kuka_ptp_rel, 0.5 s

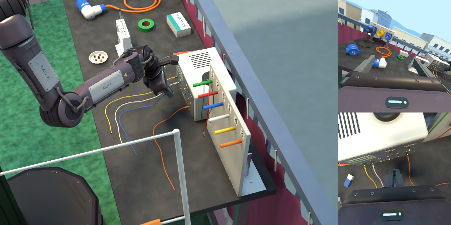R joints 6 26 -26 85 -14 -61 71, 527 -244 905, 41 -15 -90, -45 -89 -6, 5. L joints -43 40 -1 88 16 42 -124, 377 398 996, 96 -26 -7, -23 -93 29, 110. Torso joints 945. Base. Camera -139 -1261 2186, 36 55 -75, 83 -56 -2

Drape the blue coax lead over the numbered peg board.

R: PTP_REL {A1 -24.38, A2 8.04, A3 15.70, A4 17.21, A5 14.78, A6 23.97, A7 12.97}
R: GRIP(0.0)
L: PTP_REL {A1 0.12, A2 0.03, A3 0.00, A4 -0.10, A5 -0.08, A6 -0.02, A7 0.06}
